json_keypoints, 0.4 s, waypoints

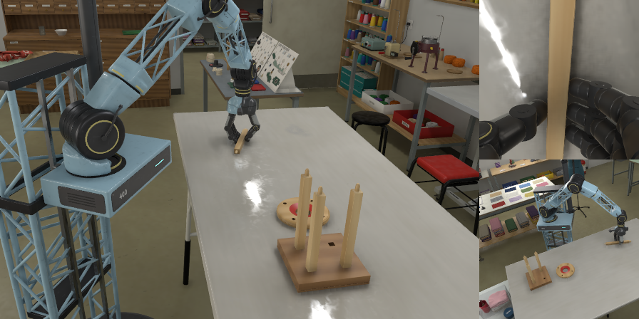R 265 679 974, 0 0 -100, -99 -15 0, 18, tips 0 -24 175, 30 17 178, 0 18 177, -30 17 178. Camera 777 -945 1683, -27 86 -43, 95 32 3
{"arm": {"points": [264.5, 678.8, 1094.0, 283.8, 682.1, 974.1, 245.7, 676.5, 974.0], "thumb": [0.0, -24.1, 175.2], "index": [30.3, 17.5, 177.6], "middle": [0.0, 17.6, 177.5], "ring": [-30.3, 17.4, 177.9]}}

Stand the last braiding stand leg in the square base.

{"arm": {"points": [265.7, 677.5, 1101.7, 276.5, 679.6, 981.7, 255.3, 676.4, 981.6], "thumb": [0.0, -4.1, 167.2], "index": [30.3, 6.5, 173.6], "middle": [0.0, 6.3, 173.5], "ring": [-30.3, 6.4, 173.9]}}
